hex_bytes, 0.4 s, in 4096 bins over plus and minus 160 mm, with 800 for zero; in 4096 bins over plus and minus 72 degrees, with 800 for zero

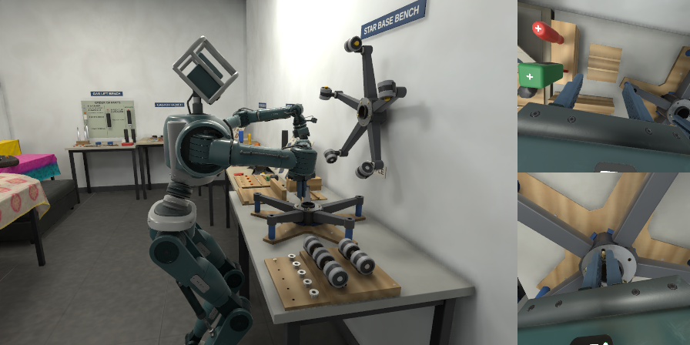R 182 397 1258, 1 100 1, 88 -1 48, 9. L 247 251 1576, 27 96 3, 13 0 -99, 66. Base. Camera 500, 0 23 97, 100 0 0

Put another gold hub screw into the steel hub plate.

8037FC867800800800FF180080080080080080066B800800800
